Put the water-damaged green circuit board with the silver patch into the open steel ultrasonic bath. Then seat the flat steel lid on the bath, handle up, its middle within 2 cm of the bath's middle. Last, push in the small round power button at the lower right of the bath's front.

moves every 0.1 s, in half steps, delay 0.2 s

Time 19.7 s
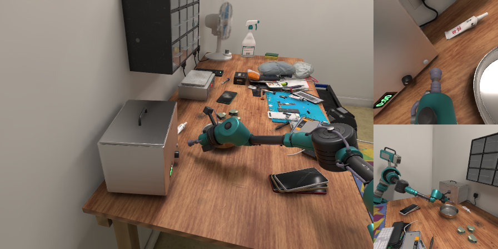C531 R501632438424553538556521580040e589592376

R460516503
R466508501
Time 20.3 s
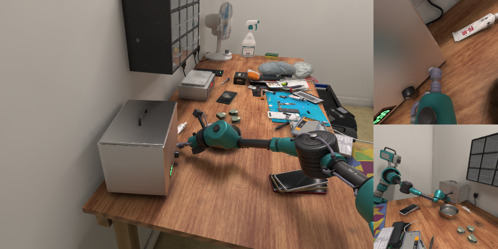C531 R491635438424553538556522580040e578597375

R496500500
hold
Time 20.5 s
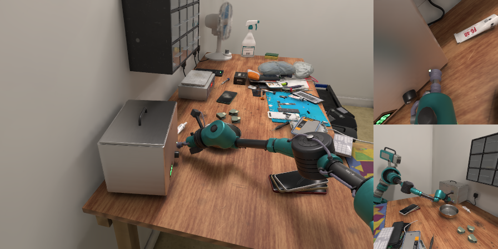C531 R490635439425553538556521580040e577597375

R502500498
R526496496
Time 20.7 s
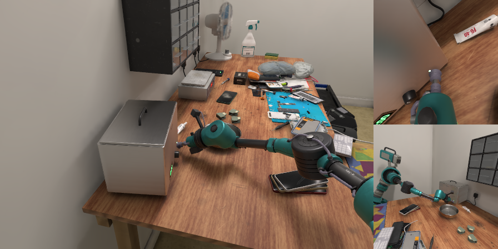C531 R490635439424553539556521580040e577597375

R555488495498500500500
R569468496
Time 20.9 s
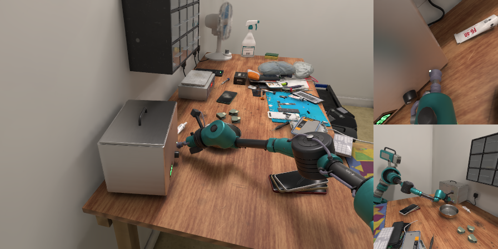C531 R490635438424553539556521580040e577597375

R567454494
R557450495
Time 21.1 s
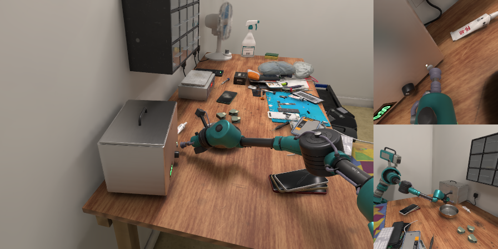C531 R498633438425553538556522580040e588592376

R545456496
R526474498
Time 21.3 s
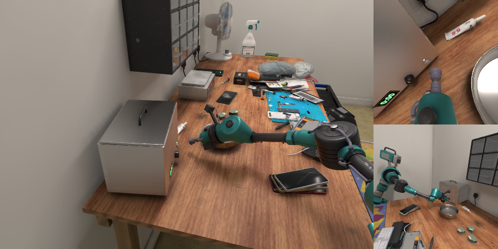C531 R503629437425553538556522580040e592590376

hold
hold
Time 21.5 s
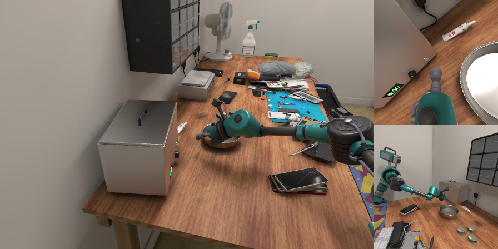C531 R509624437425553538556522580040e598586376

hold
hold
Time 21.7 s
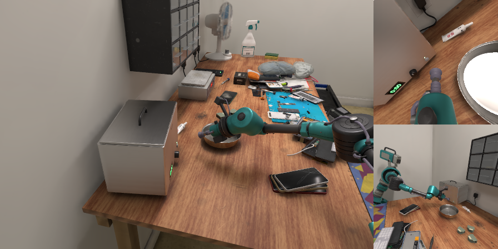C531 R510623437425553538556522580040e599585376

hold
hold
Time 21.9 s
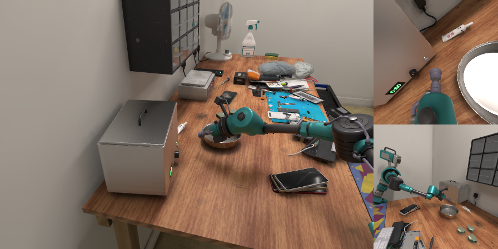C531 R510623437424553538556522580040e599585376

hold
hold
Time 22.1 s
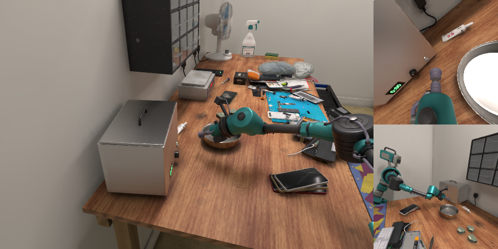C531 R510623437424553538556522580040e599585376

hold
hold
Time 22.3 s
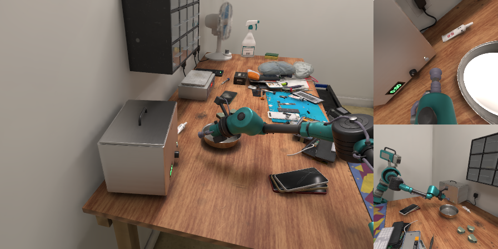C531 R510623437424553538556522580040e599585376

hold
hold
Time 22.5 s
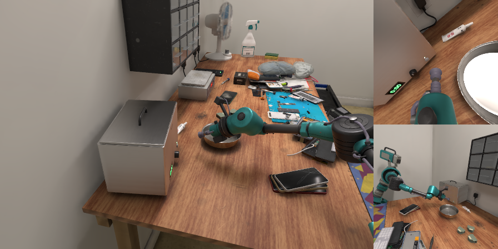C531 R510623437424553538556522580040e599585376

hold
hold
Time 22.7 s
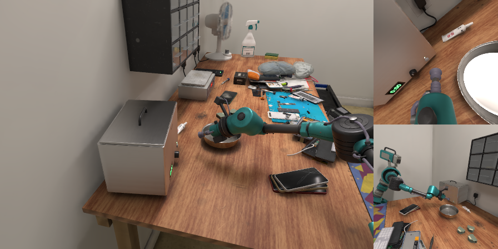C531 R510623437424553538556522580040e599585376

hold
hold
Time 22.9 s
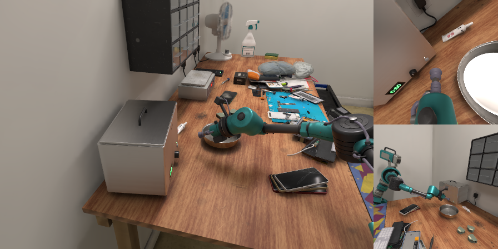C531 R510623437424553538556522580040e599585376

hold
hold
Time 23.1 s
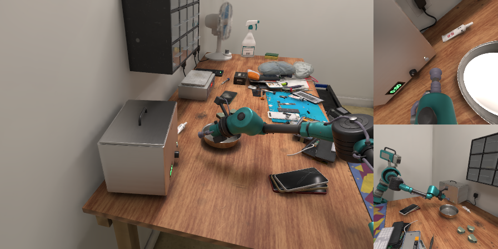C531 R510623437424553538556522580040e599585376

done
